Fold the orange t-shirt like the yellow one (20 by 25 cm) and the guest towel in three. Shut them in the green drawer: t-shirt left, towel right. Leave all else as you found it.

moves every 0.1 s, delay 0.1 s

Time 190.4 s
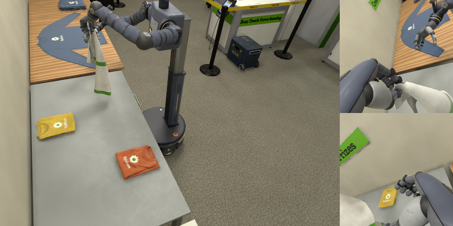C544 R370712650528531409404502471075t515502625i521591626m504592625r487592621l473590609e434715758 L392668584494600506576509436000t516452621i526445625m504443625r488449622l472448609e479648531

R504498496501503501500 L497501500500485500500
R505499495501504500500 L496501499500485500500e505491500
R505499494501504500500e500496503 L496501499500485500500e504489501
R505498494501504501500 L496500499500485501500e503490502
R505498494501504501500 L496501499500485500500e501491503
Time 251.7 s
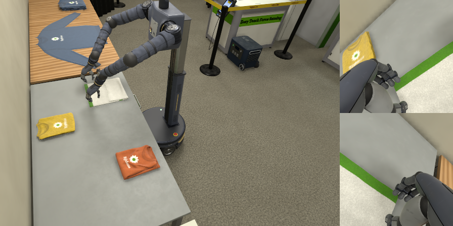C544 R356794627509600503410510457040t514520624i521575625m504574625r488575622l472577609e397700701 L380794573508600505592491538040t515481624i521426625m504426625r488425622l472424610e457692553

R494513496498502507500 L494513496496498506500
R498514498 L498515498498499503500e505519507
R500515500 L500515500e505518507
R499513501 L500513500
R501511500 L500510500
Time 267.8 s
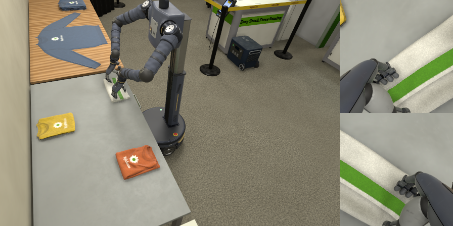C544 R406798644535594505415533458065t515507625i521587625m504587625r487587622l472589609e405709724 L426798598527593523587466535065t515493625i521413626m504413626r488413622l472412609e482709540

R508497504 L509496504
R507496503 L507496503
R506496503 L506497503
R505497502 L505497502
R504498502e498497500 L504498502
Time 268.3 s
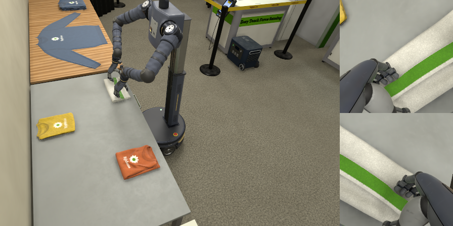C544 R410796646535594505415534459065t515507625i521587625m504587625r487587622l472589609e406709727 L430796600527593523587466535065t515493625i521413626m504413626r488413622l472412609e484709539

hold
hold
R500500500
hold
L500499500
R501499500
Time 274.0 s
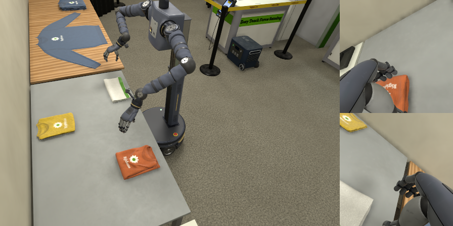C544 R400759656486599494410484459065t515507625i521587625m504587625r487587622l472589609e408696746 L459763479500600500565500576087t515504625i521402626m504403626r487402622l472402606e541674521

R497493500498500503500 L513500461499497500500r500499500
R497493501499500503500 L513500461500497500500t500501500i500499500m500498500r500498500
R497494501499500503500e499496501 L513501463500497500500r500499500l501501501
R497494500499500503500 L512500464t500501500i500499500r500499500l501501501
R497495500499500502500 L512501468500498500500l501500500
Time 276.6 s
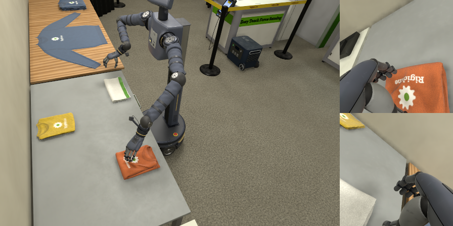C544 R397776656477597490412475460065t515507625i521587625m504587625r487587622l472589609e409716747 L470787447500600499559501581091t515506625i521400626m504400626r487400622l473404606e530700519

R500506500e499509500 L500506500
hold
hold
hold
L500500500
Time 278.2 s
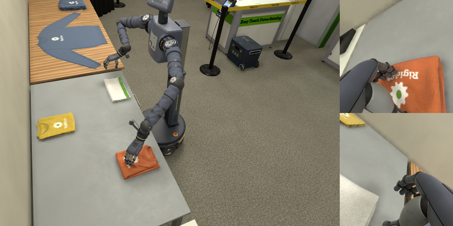C544 R397779656477597490412475460065t515507625i521587625m504587625r487587622l472589609e409720747 L470795447500600500559500581091t515506625i521400626m504400626r487400622l473403606e529707519

L500505500
L500506500t500498501i500501501r500505500l499501501
L500506500t500493502i500504501m500502500
L500506500t500493502
L500506500t500492501i500504500m500502500
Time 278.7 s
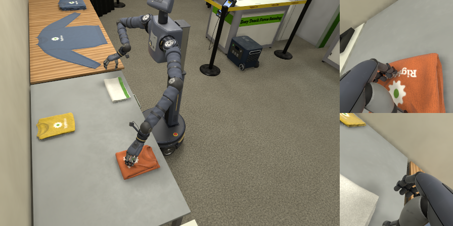C544 R397779656477597490412475460065t515507625i521587625m504587625r487587622l472589609e409720747 L470798447500600500559500581088t515504625i521401626m504401626r487404622l472404606e527709519

L500506500t500493501i500502500
L500506500t500496500
L500505500t500501499r500501500l500501500
L500505500t500504499i500499500
L500506500t500505499i500498499r500502500l500501501
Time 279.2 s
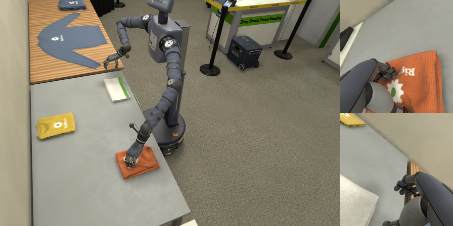C544 R397779656477597490412475460065t515507625i521587625m504587625r487587622l472589609e409720747 L470801447500600500559500581077t515496626i521406627m504403626r487405622l472405607e526711520

L500507500t500504499
L500507500t500504499
L500507501r500501500
Lr500502500l500501501
L500500500
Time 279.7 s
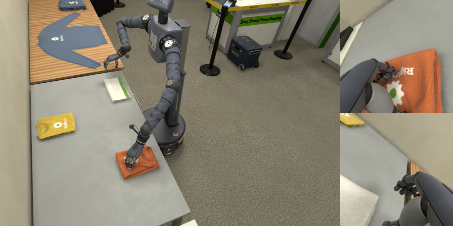C544 R397779656477597490412475460065t515507625i521587625m504587625r487587622l472589609e409720747 L470803446499600500559501581082t514501625i521404626m504403625r487407622l472406607e524713520

hold
hold
hold
hold
hold
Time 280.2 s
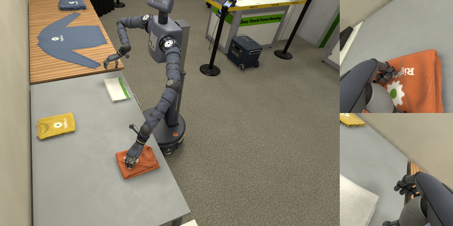C544 R397779656477597490412475460065t515507625i521587625m504587625r487587622l472589609e409720747 L470802446500600500559500581083t515502625i521404626m504403625r487408622l472408608e525712520

hold
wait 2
L500502504t500502500
L499502507
L497502510
L495501512m500501500
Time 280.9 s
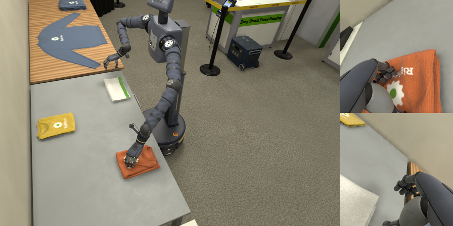C544 R397779656477597490412475460065t515507625i521587625m504587625r487587622l472589609e409720747 L470802447500600500559500581085t514503625i521404626m504403625r487408622l472408608e525711520

L495502514
L494502516
L493502517
L493501518
L493501518
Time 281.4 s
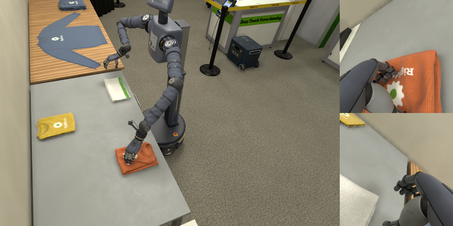C544 R397779656477597490412475460065t515507625i521587625m504587625r487587622l472589609e409720747 L467802454500600500559501581085t514503625i521404626m504403625r487408622l472408608e528708519

L493502518
L493502518
L493502518501500499500
L493502518
L493502518
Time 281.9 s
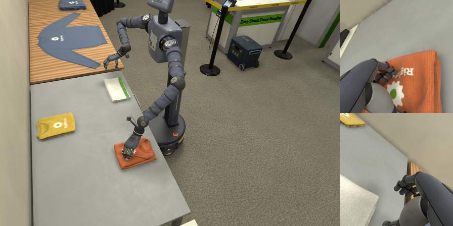C544 R397779656477597490412475460065t515507625i521587625m504587625r487587622l472589609e409720747 L463802463500600500559500581085t514503625i521404626m504403625r487408622l472408608e531706519

L493502518
L494502517
L495502515
L496502513
L496502511
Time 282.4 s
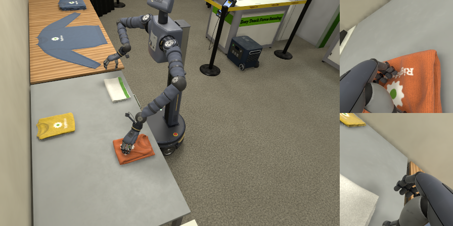C544 R397779656477597490412475460065t515507625i521587625m504587625r487587622l472589609e409720747 L460802471500600500559500581085t514503625i521404626m504403625r487408622l472408608e532706520

L497502508
L498502505
hold
hold
hold
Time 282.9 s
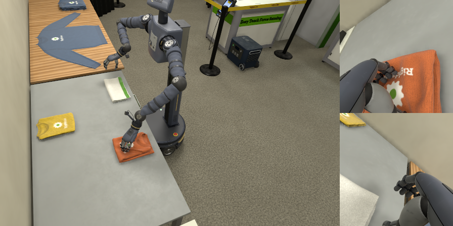C544 R397779656477597490412475460065t515507625i521587625m504587625r487587622l472589609e409720747 L459802475500600500559500581085t514503625i521404626m504403625r487408622l472408608e533706520

L499502504
L497502508
L496502512
L494502515
L493502518e499498500
L492501521e496499499
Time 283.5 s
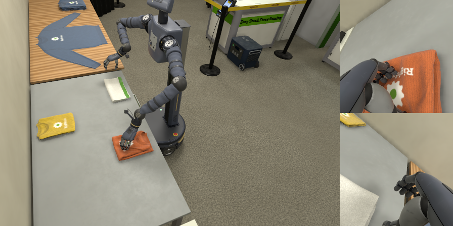C544 R397779656477597490412475460065t515507625i521587625m504587625r487587622l472589609e409720747 L457802479500600500559500581085t514503625i521404626m504403625r487408622l472408608e533707520

L492501523
L491502524
L491502524
L491501523
L491501523
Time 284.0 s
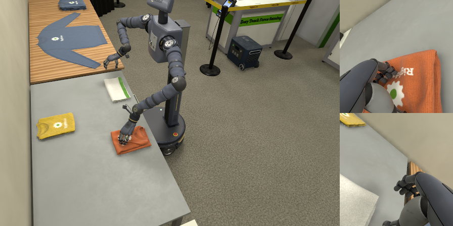C544 R397779656477597490412475460065t515507625i521587625m504587625r487587622l472589609e409720747 L453802490500600500559500581085t514503625i521404626m504403625r487408622l472408608e532707520

L491502524
L491502524
L491501524
L491501524
L490501524
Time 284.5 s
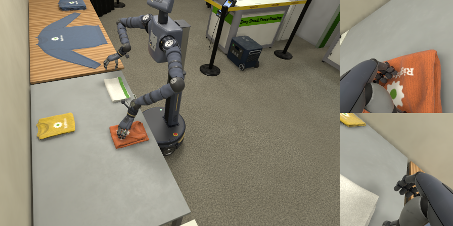C544 R397779656477597490412475460065t515507625i521587625m504587625r487587622l472589609e409720747 L448802502500600500559500581085t514503625i521404626m504403625r487408622l472408608e530709520

L490502524
L491502523e489504500
L491501523e489503500
L491501524e489504500
L491501524e489504500
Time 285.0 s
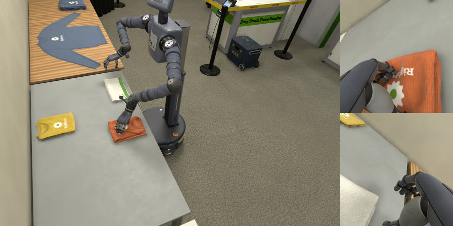C544 R397779656477597490412475460065t515507625i521587625m504587625r487587622l472589609e409720747 L443802514500600500559500581085t514503625i521404626m504403625r487408622l472408608e525711520

L491501524
L491501523
L491501524
L491501524
L490501524
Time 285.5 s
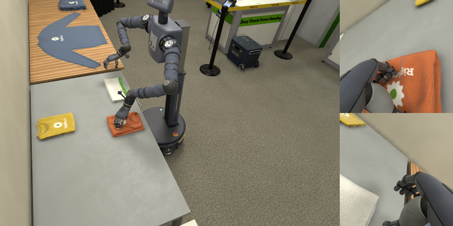C544 R397779656477597490412475460065t515507625i521587625m504587625r487587622l472589609e409720747 L439802525500600500559500581085t514503625i521404626m504403625r487408622l472408608e519714520

L491501523
L491501523
L491501524
L491501524
L491501524e483506504
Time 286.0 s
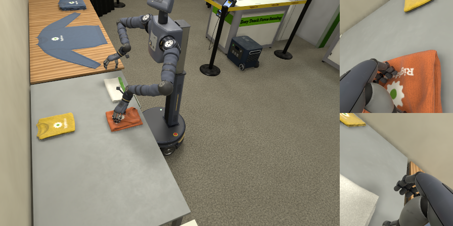C544 R397779656477597490412475460065t515507625i521587625m504587625r487587622l472589609e409720747 L434802537500600500559500581085t514503625i521404626m504403625r487408622l472408608e512718522

L491501523
L491501522
L492501522
L493501520
L494501517
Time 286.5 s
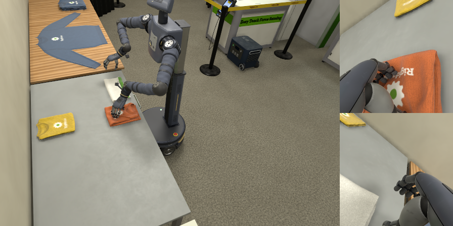C544 R397779656477597490412475460065t515507625i521587625m504587625r487587622l472589609e409720747 L430802549501600500559500581085t514503625i521404626m504403625r487408622l472408608e504722524

L495501513
L496501510
L498501505
hold
hold
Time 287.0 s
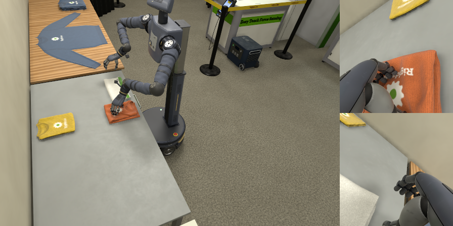C544 R397779656477597490412475460065t515507625i521587625m504587625r487587622l472589609e409720747 L427802555500600500559500581085t514503625i521404626m504403625r487408622l472408608e500724526

hold
L499501501
L498501503
L498501505
L497501506500500501500
L497501507e494500502
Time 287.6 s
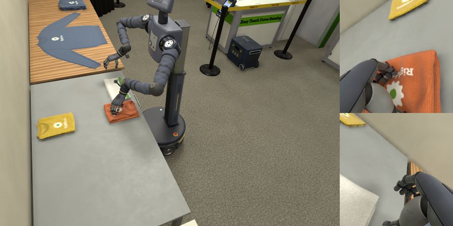C544 R397779656477597490412475460065t515507625i521587625m504587625r487587622l472589609e409720747 L427802556500600500559500581085t514503625i521404626m504403625r487408622l472408608e499725527

L497501507
L498501505
L499501503
hold
hold
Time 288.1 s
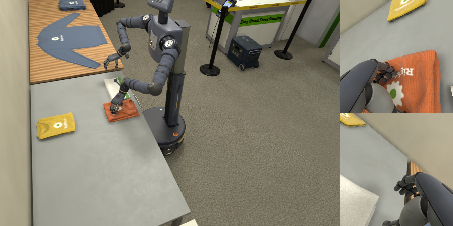C544 R397779656477597490412475460065t515507625i521587625m504587625r487587622l472589609e409720747 L426802558500600500559500581085t514503625i521404626m504403625r487408622l472408608e497725528

hold
L500494501
L500486501
L500480500500501501500
L502477501499502501500
L506477505496503502500i500499500m500499500r500498500l500497499
